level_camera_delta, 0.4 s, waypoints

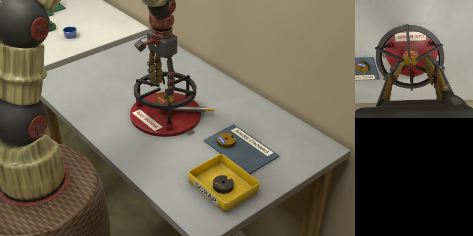R -48 926 1428, 0 100 0, -62 0 78, 64. Camera 1043, 0 60 80, 100 0 0

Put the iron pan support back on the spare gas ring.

R500523501500499499490
